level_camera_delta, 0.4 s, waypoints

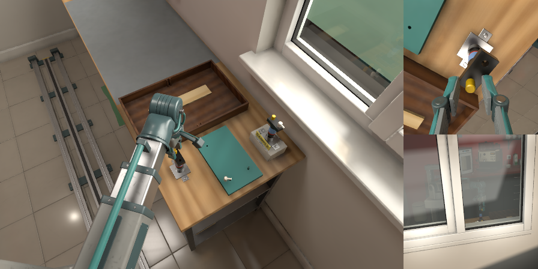R -95 751 403, 0 100 0, -40 0 -92, 30. Base. Camera 1659, -1 85 53, 100 1 0

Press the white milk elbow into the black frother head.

R526467490500493500500
